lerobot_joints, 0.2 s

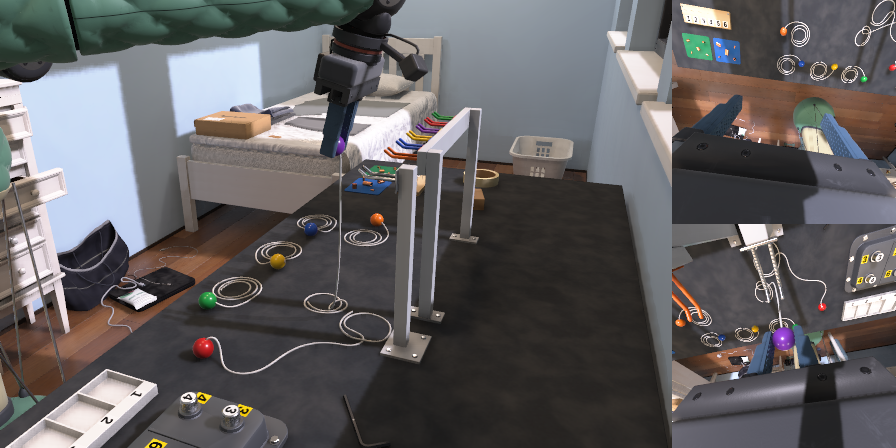R joints 97 1 -90 56 -73 103 -129, 885 167 301, -25 -2 -97, 10 -100 0, 28. L joints -8 120 20 104 121 -91 22, 630 554 494, 0 0 -100, 0 -100 0, 110. Torso joints 604. Camera 1239 -481 488, -44 81 -38, 88 48 -1
{"right_j1.pos": 97.1, "right_j2.pos": 1.4, "right_j3.pos": -89.8, "right_j4.pos": 55.8, "right_j5.pos": -73.2, "right_j6.pos": 103.3, "right_j7.pos": -129.2, "right_grip.pos": 25, "left_j1.pos": -7.9, "left_j2.pos": 119.9, "left_j3.pos": 19.6, "left_j4.pos": 104.3, "left_j5.pos": 120.8, "left_j6.pos": -91.4, "left_j7.pos": 22.2, "left_grip.pos": 100, "t1.pos": 604.1}

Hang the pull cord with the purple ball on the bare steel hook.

{"right_j1.pos": 97.0, "right_j2.pos": 0.6, "right_j3.pos": -90.0, "right_j4.pos": 53.8, "right_j5.pos": -73.5, "right_j6.pos": 103.4, "right_j7.pos": -130.4, "right_grip.pos": 0, "left_j1.pos": -8.0, "left_j2.pos": 119.9, "left_j3.pos": 19.6, "left_j4.pos": 104.3, "left_j5.pos": 120.8, "left_j6.pos": -91.4, "left_j7.pos": 22.1, "left_grip.pos": 100, "t1.pos": 604.0}
